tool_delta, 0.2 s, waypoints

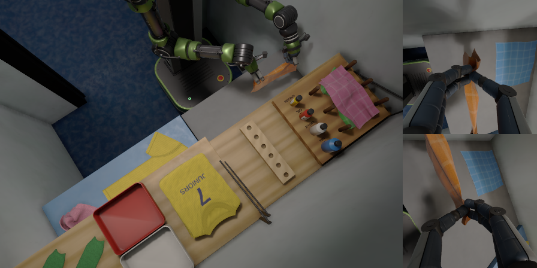R 270 1201 489, 54 76 -36, 19 -52 -83, 0, tips 0 -11 143, 12 -1 145, -12 2 143. L 420 1205 586, 24 96 -13, 38 -21 -90, 0, tips 0 7 142, 12 -4 145, -12 -4 144. Base. Camera 1376, 0 98 19, 100 0 0

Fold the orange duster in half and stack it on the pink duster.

R512517476t500515493i500485492m500493497 L505506469t500489495i500512495m500509496 B500500500
